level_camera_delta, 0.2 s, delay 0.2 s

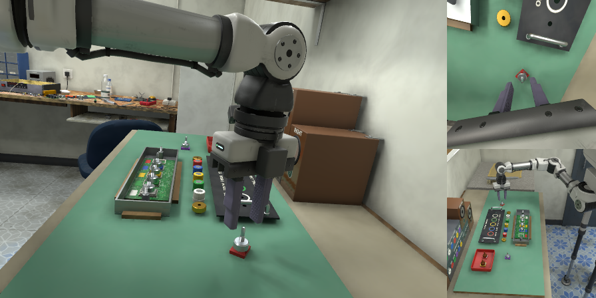R 54 196 351, -1 100 0, 85 0 53, 35. Base. Camera 272, 3 27 96, 99 -12 0

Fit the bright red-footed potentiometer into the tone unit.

R502516500 B500500500
